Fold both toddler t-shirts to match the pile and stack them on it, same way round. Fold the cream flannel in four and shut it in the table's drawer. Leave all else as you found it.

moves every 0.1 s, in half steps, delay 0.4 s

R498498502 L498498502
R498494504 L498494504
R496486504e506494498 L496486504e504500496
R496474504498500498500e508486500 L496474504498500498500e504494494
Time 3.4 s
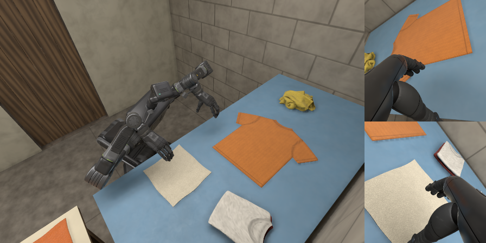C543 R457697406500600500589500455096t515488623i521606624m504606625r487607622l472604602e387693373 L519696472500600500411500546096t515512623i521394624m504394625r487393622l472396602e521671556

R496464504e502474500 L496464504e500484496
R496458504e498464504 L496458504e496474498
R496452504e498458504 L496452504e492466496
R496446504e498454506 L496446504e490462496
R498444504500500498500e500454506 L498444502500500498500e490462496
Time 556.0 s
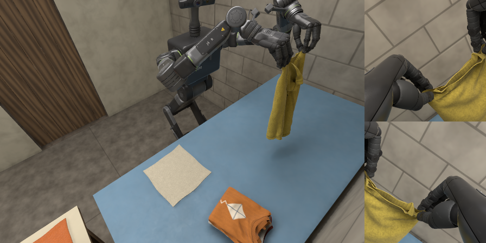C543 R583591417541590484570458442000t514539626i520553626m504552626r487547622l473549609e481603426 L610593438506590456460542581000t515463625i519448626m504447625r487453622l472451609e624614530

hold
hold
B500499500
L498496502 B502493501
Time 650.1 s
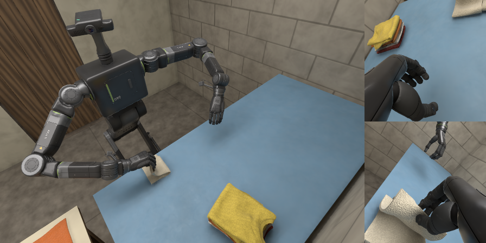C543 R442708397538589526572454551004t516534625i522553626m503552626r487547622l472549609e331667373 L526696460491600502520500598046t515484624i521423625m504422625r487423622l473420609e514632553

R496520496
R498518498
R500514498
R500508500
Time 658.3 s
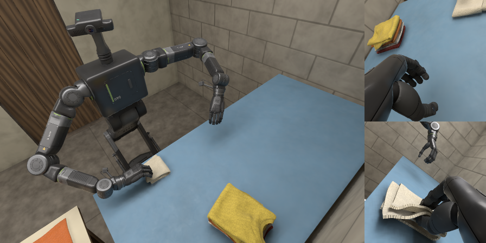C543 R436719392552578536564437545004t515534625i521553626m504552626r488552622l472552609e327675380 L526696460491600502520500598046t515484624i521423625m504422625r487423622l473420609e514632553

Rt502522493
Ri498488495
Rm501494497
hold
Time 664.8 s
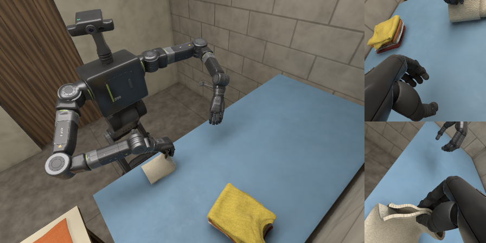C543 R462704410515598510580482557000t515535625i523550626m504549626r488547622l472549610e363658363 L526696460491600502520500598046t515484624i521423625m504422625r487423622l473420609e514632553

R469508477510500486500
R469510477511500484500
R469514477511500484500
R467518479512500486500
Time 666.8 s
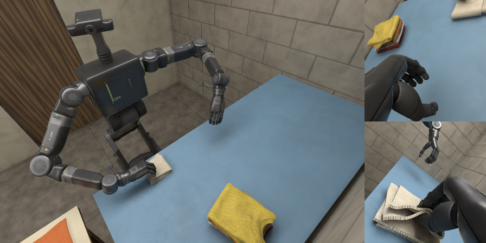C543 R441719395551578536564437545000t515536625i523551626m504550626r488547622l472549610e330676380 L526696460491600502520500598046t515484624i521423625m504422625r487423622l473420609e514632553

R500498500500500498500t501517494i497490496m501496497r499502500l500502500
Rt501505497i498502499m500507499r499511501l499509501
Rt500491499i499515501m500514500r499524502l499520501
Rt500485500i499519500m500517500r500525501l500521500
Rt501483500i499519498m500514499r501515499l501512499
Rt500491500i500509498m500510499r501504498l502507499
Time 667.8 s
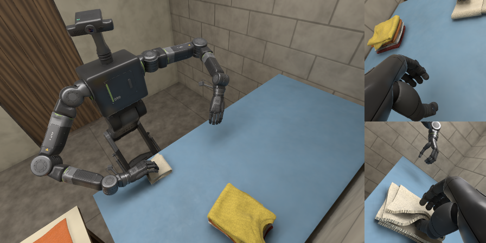C543 R441719396552578536563437545033t515522624i521571625m504569625r487573622l472571610e331677380 L526696460491600502520500598046t515484624i521423625m504422625r487423622l473420609e514632553

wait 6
R496498496500500502500t500496500i500504500m500504500r500505500l500504500
R492498492498500502500
R488498490498498504500t500496500
R486498488498498504500t500497500r500501500
R482496487496500506500
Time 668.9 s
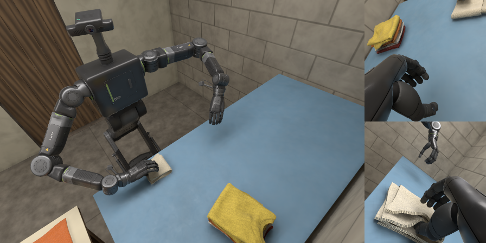C543 R441719395552578536563437545036t515522624i521572626m504572625r488572622l472575609e330676380 L526696460491600502520500598046t515484624i521423625m504422625r487423622l473420609e514632553

R482496485496500506500t500498500
R482494487494500510500
R482494489490500512500
R484494489488500514500t501500500
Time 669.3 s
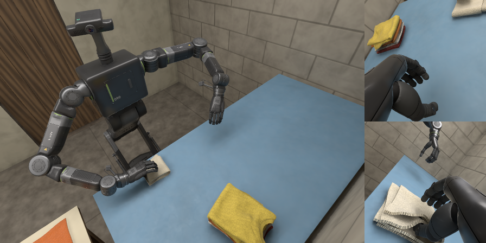C543 R439719394549579535565439546043t515518624i521576626m504576625r488577622l472578609e329674379 L526696460491600502520500598046t515484624i521423625m504422625r487423622l473420609e514632553

R486494490488500514500
R488494490490500514500t500501500
R488494492492500512500e498472484
hold
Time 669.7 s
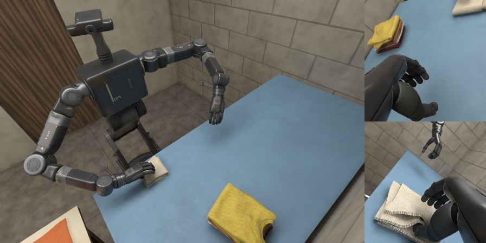C543 R435718391544584531569447549044t515517624i521576626m504576625r488577622l472578609e327669376 L526696460491600502520500598046t515484624i521423625m504422625r487423622l473420609e514632553

hold
hold
R498500498498500502500t500497500i500503500m500502500r500502500l500503500
R496502494494500506500t500496500i500504500m500504500r500504500l500504500
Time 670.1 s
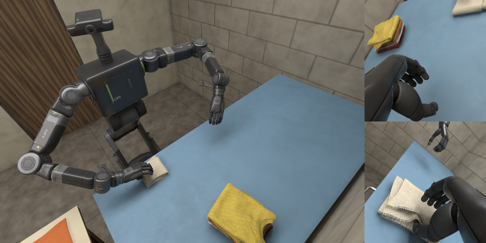C543 R432718389536590525574456552044t515518624i521576626m504576625r488577622l472578609e326664373 L526696460491600502520500598046t515484624i521423625m504422625r487423622l473420609e514632553

R496504492492500510500t500496500l500504500
R496504492492500512500
R498506496492500510500
R500508498492500508500
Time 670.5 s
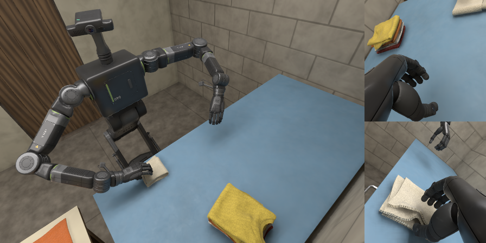C543 R432718389534591524574459553048t515516624i521578626m504578625r488579622l472581609e326664373 L526696460491600502520500598046t515484624i521423625m504422625r487423622l473420609e514632553

R502510500494500506500
R502510500496500506500
R502510500
R500510502498500502500
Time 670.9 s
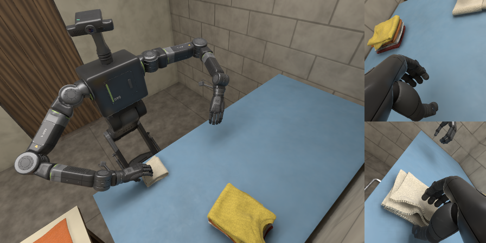C543 R431720387527594519577467554052t515514624i521580626m504580625r488581622l472583609e328662372 L526696460491600502520500598046t515484624i521423625m504422625r487423622l473420609e514632553

R500506502498500502500
hold
hold
hold
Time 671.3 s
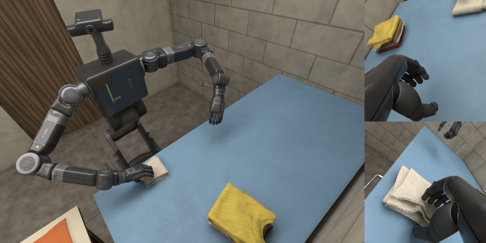C543 R432722387524595517578470555052t515514624i521580626m504580625r488581622l472583609e329663371 L526696460491600502520500598046t515484624i521423625m504422625r487423622l473420609e514632553

hold
R500502500
hold
R500504500
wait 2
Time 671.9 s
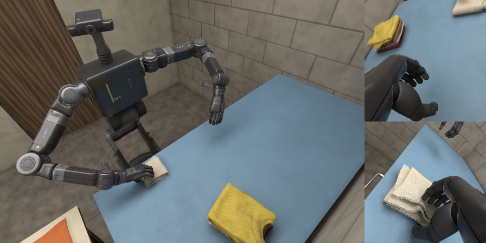C543 R432722388524596516578471555052t515514624i521580626m504580625r488581622l472583609e330663371 L526696460491600502520500598046t515484624i521423625m504422625r487423622l473420609e514632553

hold
Rt500499500
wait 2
R500504502500500500500
R502504502498500504500
R502506502496500508500
R502506502494500508500
R500504502496500506500
Rt500498501
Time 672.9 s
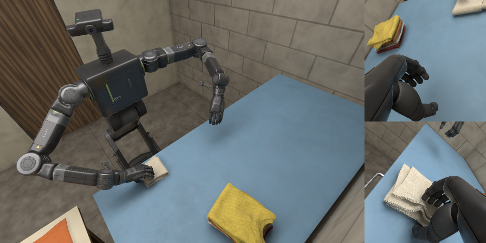C543 R432723388523596516579472555052t515514624i521580626m504580625r488581622l472583609e330662371 L526696460491600502520500598046t515484624i521423625m504422625r487423622l473420609e514632553

hold
hold
R500504500i500501500
Rm501501500
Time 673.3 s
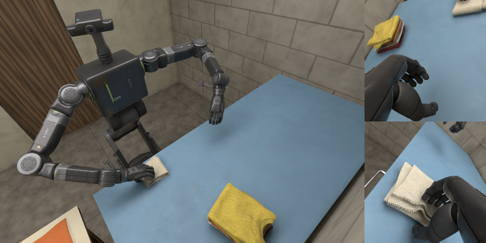C543 R432723388518598513580478556051t515514624i521580626m504580625r488581622l472583609e332662370 L526696460491600502520500598046t515484624i521423625m504422625r487423622l473420609e514632553

R498506500
Rt500499499i500501499
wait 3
Rt500502501i500497501m500497500r500497500l500497500
R500504500502500498500t500505501i500495501m499495500r500495500l500494500
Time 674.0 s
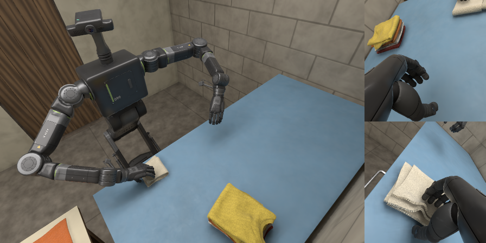C543 R432723388518598513580478556053t515513624i521581625m505581625r488581622l472583609e332662370 L526696460491600502520500598046t515484624i521423625m504422625r487423622l473420609e514632553

R500504502502500496500r500495500
R502506502504500494500t500505500i500495500m500495500r500495500l500494500
R502504504506500494500t500505500i500494500m500495500r500495500l500494500
R504504504508500492500t500505500i500494500m500495500r500495500l500494500
R504504504508500492500t500505500i500494500m500495500r500495500l500495500
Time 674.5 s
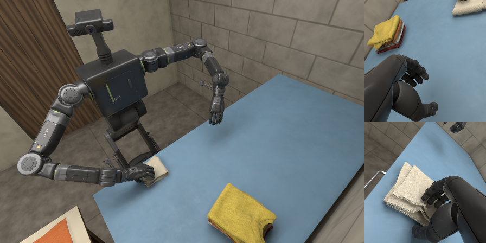C543 R433723388519597513580477556047t515515625i521577626m504577625r488576622l472578609e332662370 L526696460491600502520500598046t515484624i521423625m504422625r487423622l473420609e514632553

R504504504506500490500t500505500i500494500m500495500r500495500l500495500
R504504504506500490500t500505500i500494500m500495500r500495500l500495500
R504504504508500490500t500505500i500493500m500495500r500495500l500495500
R504504504508500490500t500506500i500493500m500495500r500495500l500495500
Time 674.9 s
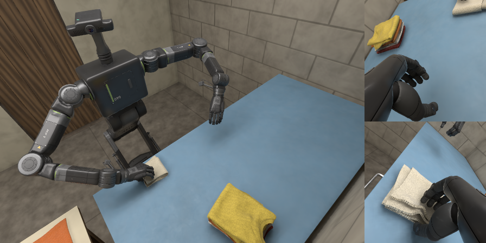C543 R434723389523596517578471555036t515520625i521571626m504571625r488570622l472571609e331664371 L526696460491600502520500598046t515484624i521423625m504422625r487423622l473420609e514632553

R504504506508500490500t500506500i500493500m500495500r500495500l500495500
R504504506508500490500t500506500i500492499m500495500r500495500l500495500
R504502504506500492500t500506500i500492499m500495500r500495500l501495500
R502502504506500494500t500507499i500492499m500495499r500495500l501495500
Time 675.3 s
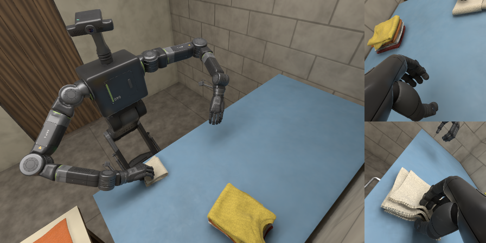C543 R435723390530593521576464554024t515526625i521564626m504565625r488564622l472565609e330666373 L526696460491600502520500598046t515484624i521423625m504422625r487423622l473420609e514632553

R502502504504500494500t500507500i500493500m500494500r500495500l500495500
R502504504504500494500t501508499i500492499r500494500l500495500
Rt501503499i500491498m500495500r500494500l500495500
Ri500495498m500493499r500494499l500495500
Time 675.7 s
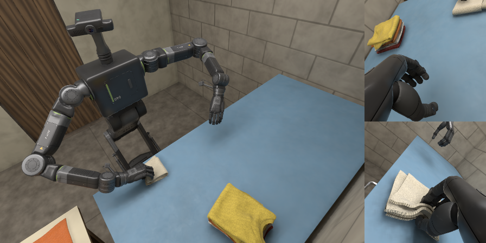C543 R436723391535590524574457552014t514530625i521557626m504560625r488558622l473558609e330668374 L526696460491600502520500598046t515484624i521423625m504422625r487423622l473420609e514632553

Rm500493499r500493499l500495500
R498506500t500504499m500493499
Rt500506499m500498499
Rt501513497i499493498m501497498
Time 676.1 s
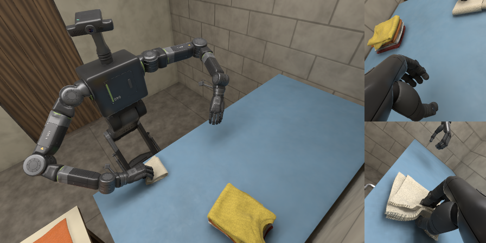C543 R436723391538589526573454551011t515529625i522553626m504556626r487552622l472552609e330670375 L526696460491600502520500598046t515484624i521423625m504422625r487423622l473420609e514632553

Rt502520495i499489497m501495497
Rt502523493i498487496m501493497
R498506500
Rt502523493i498487495m500492497
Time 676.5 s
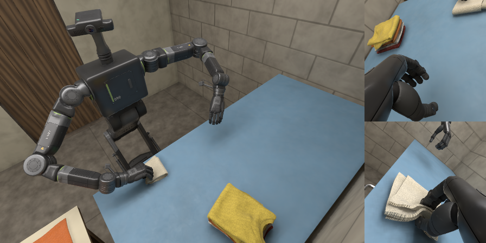C543 R436723391538589526573454551010t515529625i522554626m504554626r487549622l472549609e330670375 L526696460491600502520500598046t515484624i521423625m504422625r487423622l473420609e514632553

hold
hold
Rm501492496
R500500498500500500500i500487495
R500498500
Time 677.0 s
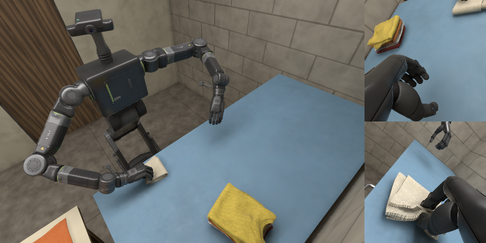C543 R436723391538589526573454551007t514531625i520552626m503553626r487549622l472549609e330670375 L526696460491600502520500598046t515484624i521423625m504422625r487423622l473420609e514632553

R502496500
R502492502500500502500
R502484504
R504476504
R504474504
R504472502
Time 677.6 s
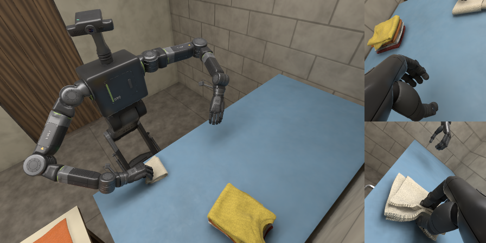C543 R437722391537589526573455551006t515531625i522552626m503553626r487548622l472549609e330669375 L526696460491600502520500598046t515484624i521423625m504422625r487423622l473420609e514632553

R504472504502500500500
R506472502
R504476504
R504480504
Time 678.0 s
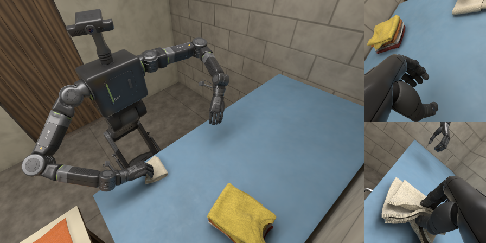C543 R438718392537589526573455552006t515532625i522552626m503553626r487548622l472549609e330667374 L526696460491600502520500598046t515484624i521423625m504422625r487423622l473420609e514632553

R502484502
R502488500
R500494500
hold
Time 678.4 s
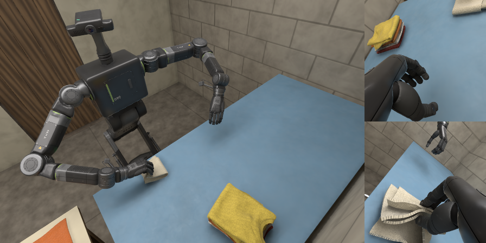C543 R439713393537589526573455551006t515532625i522552626m503553626r487548622l472549609e330666373 L526696460491600502520500598046t515484624i521423625m504422625r487423622l473420609e514632553

hold
R498504498
R496510498
R494516496
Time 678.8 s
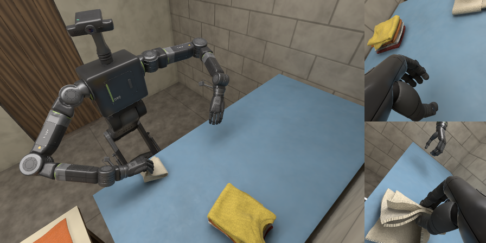C543 R439711393537589526573455551006t515532625i522552626m503553626r487548622l472549609e330665372 L526696460491600502520500598046t515484624i521423625m504422625r487423622l473420609e514632553

R494520496
R494522496
R492524496
R492522494
R494520494
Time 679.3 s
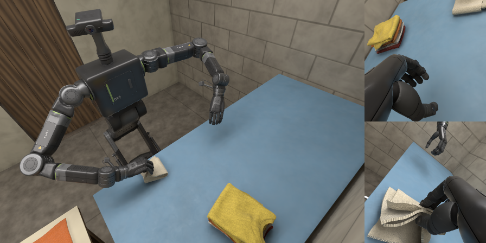C543 R438713393537589527573455551006t515532625i522552626m503553626r487548622l472549609e330667373 L526696460491600502520500598046t515484624i521423625m504422625r487423622l473420609e514632553

R494518496
R496514498e498500500
R496508498498502500500
hold
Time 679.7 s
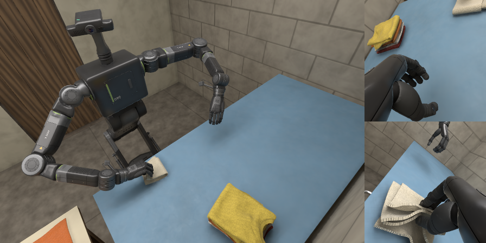C543 R437719392537589527573455551006t515532625i522552626m503553626r487548622l472549609e330669374 L526696460491600502520500598046t515484624i521423625m504422625r487423622l473420609e514632553

hold
hold
Rt501519493i498490496m501495497r500502500l499503501
Rt501506497i499506500m501507499r500508500l498512502
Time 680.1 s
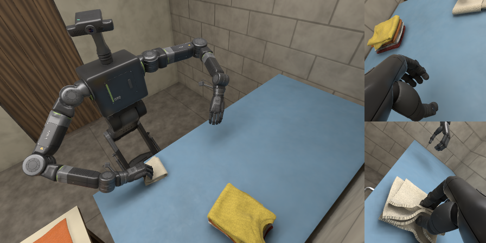C543 R437721391537589526573455551006t515532625i522552626m503553626r487548622l472549609e329668374 L526696460491600502520500598046t515484624i521423625m504422625r487423622l473420609e514632553

Rt500490499i499518500m501515499r499527502l499524501
Rt500484500i499521500m501519500r500526500l501525500
Rt500482500i499519498m500516499l502516499
Rt500491500i500511499m500511500r501508498l502508499
Ri500504499m500505500l501504499
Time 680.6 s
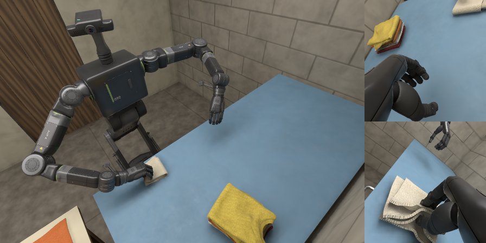C543 R436721391537589526573455551010t515532624i521556627m504558626r487553622l471556611e329668374 L526696460491600502520500598046t515484624i521423625m504422625r487423622l473420609e514632553

hold
Rl500502499
hold
hold
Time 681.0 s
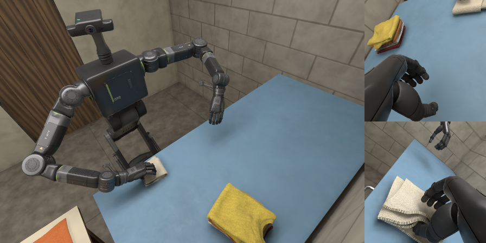C543 R436721391537589526573455551046t515516624i521577625m504577625r487577621l472577610e329668374 L526696460491600502520500598046t515484624i521423625m504422625r487423622l473420609e514632553

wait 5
Rt500501500
hold
hold
hold
R498500496 L494498496500502500500t500503500i500497500m500497500r500497500l500497500
R494498494t500499500 L488500490500506500500
R492498492500500502500 L484500487500508500500
R490498492 L480500485500510500500
R490498490498498502500 L477500483502510500500
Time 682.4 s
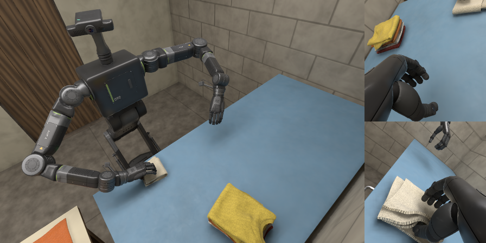C543 R436721391537589526573455551045t515517624i521577625m504577625r487578621l473580609e329668374 L525696460491600502521500598047t515484624i521422625m504422625r487422622l473420609e514632553

R488498490 L477502481502512500500
R488496488498500502500 L475502479500512500500
R488496488498500504500 L473502479500512498500
R486496488498500504500 L471502479500514498500
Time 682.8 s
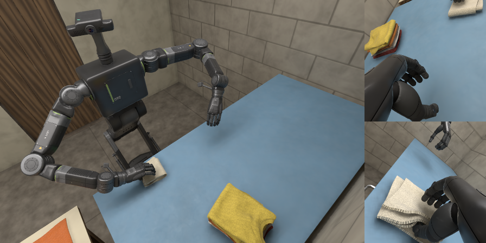C543 R435721390536590525574456551046t515517624i521577625m504577625r487578621l473580609e328668374 L522696457491600503527500596052t515487624i521420625m504419625r487420622l473417609e515633551

R486496490498500504500 L469502477502516500500
R484496489496500506500 L467504475502516500500
R484496487494502508500 L467504473500516500500
R482494487492502510500 L467504473500516500500
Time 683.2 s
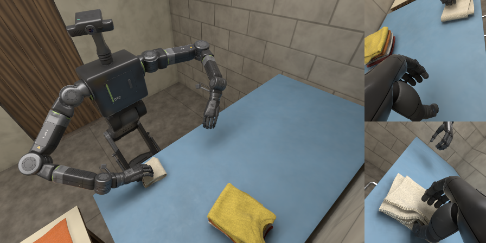C543 R432720388534591524574458552046t515516624i521577625m504577625r487578621l473580609e327666374 L517697453492600504535499594052t515487624i521420625m504419625r487420622l473417609e517634547

R484494489492502510500 L465504475500518500500
R482494489492502510500 L463504473502518500500
R482494489492504510500 L463504471502518498500
R484490489492504510500 L463504471500518498500e511504460
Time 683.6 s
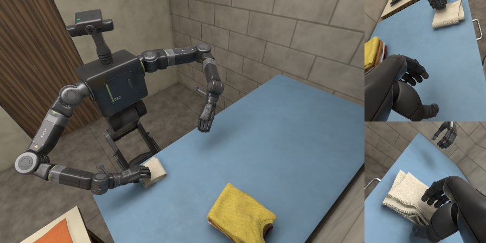C543 R429720385529593521577464553046t515516624i521577625m504577625r487578621l473580609e325663373 L511698448493600505545498589052t515487624i521420625m504419625r487420622l473417609e519636541

R484490489494504510500 L463504471500518500500e511502458
R484490491496506508500 L463504471500518500500
R482492493496510506500 L461504471502518500500
R482490491496512504500 L461506473500516500500
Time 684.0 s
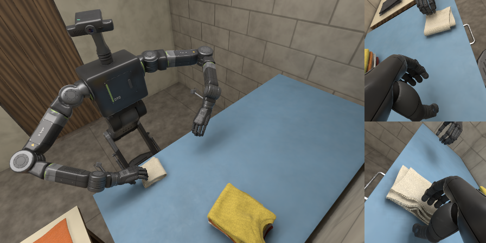C543 R425719382523596515581473553046t515516624i521577625m504577625r487578621l473580609e323659372 L503699442495600507556497583052t515487624i521420625m504419625r487420622l473417609e521638533

R482488493498510504500 L463506473498514500500
R482486493498510504500 L463506473496510502500
R484484494498510504500 L463506471496508502500
R484484494498512506500 L463506473496508502500
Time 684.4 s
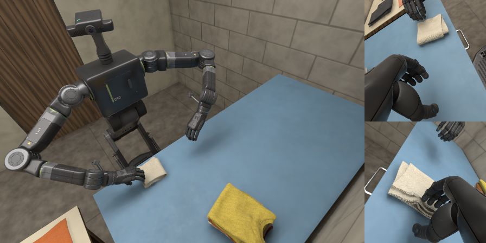C543 R421717380519598511585478548046t515516624i521577625m504577625r487578621l473580609e320655372 L495701436495600508567497575052t515487624i521420625m504419625r487420622l473417609e523639525

R484482494498512506500 L465506473496508502500
R484482494498510504500 L465506475496508502500
R484482496498510504500 L465506475496506502500
R486482496498510504500 L465506475496506502500e499504468
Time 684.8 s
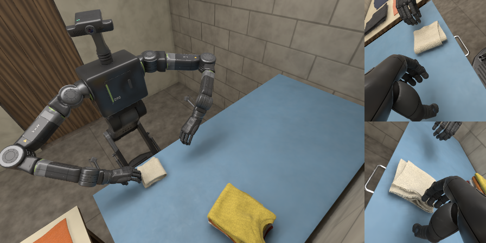C543 R418715379516598509589481542046t515516624i521577625m504577625r487578621l473580609e317651373 L488702431495600506571499571052t515487624i521420625m504419625r487420622l473417609e523642518

R486482498498510504500 L469506477496506502500
R486482498498510504500 L469504477496508502500
R486482498498508504500 L471506479496508502500
R488482498498508504500 L471504479496506500500
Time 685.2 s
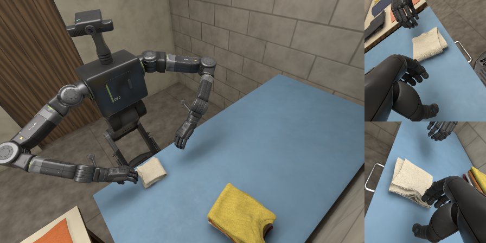C543 R415711378514599506592485536046t515516624i521577625m504577625r487578621l473580609e313647374 L481704426493600504574502567052t515487624i521420625m504419625r487420622l473417609e523644512

R490482500498508504500 L473506481496506500500
R490482500498508502500 L475504483
R490484502500506502500 L478504485498504502500
R492486500500506502500 L480502487498504502500
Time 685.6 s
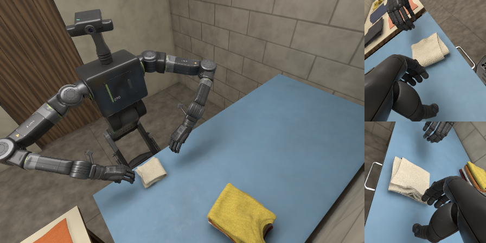C543 R412708377512599505594488530046t515516624i521577625m504577625r487578621l473580609e311643375 L476705421493600503577504563052t515487624i521420625m504419625r487420622l473417609e522646506

R494486502498506504500 L482504487496506502500
R494486502498506502500 L484504489
R494488502498504502500 L486502490
L492500496500502500500
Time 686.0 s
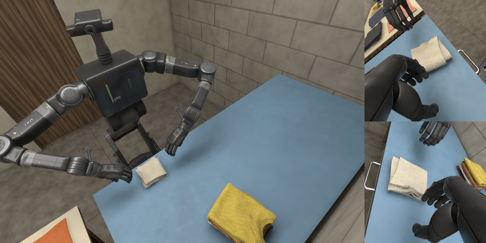C543 R410705377510599504596489526046t515516624i521577625m504577625r487578621l473580609e308641376 L471706417492600501579506561052t515487624i521420625m504419625r487420622l473417609e521648501

hold
hold
hold
hold
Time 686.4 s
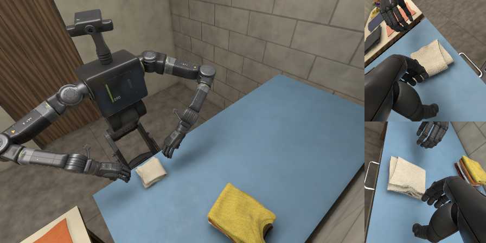C543 R409703377509600502597491523046t515516624i521577625m504577625r487578621l473580609e307639376 L468707415492600501580507559052t515487624i521420625m504419625r487420622l473417609e520649498

L502498502
R502496504 L504498502
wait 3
L494500498498500500500t500496500i500502500m500502500r500503500l500502500
L488500494496502502500t500495500i500505500m500505500r500505500l500504500
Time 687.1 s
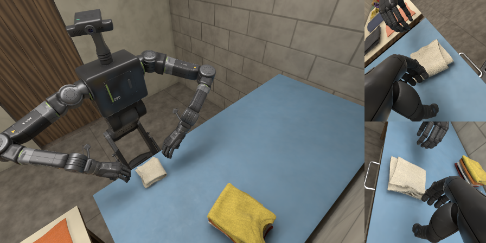C543 R409703377509600502597491523046t515516624i521577625m504577625r487578621l473580609e307639376 L468707415491600501581507559052t515487624i521420625m504419625r487420622l473417609e520649498

L482500491l500504500
L480500487496502502500i500501500m501500500l500503500
L478502487496502502500t500492499i500503500m500501500e495502480
L476504487496502502500t500498500i500501500
L476506485496504504500t500494499i500504500m500503500
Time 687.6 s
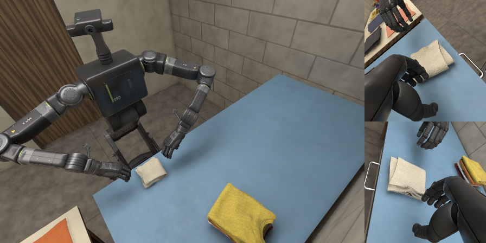C543 R409703377509600502597491523046t515516624i521577625m504577625r487578621l473580609e307639376 L467707414491600499581508558045t515483624i521423625m504423625r487423622l473420609e520650497

L476508485494504504500t500504500i500499500m500501500
L476512485494504504500
L476514487494504502500
L478514487494504502500
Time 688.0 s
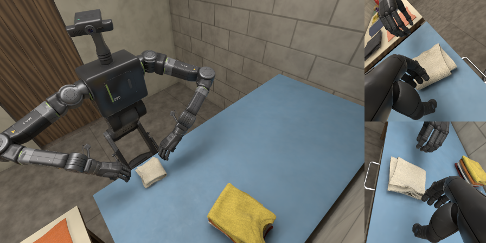C543 R409703377509600502597491523046t515516624i521577625m504577625r487578621l473580609e307639376 L462708411489599497582510557038t515478624i521426625m504424625r487425622l472422609e519651493

L478514489494504504500
L480516491494502504500
L482518491494502504500
L486518492494504504500
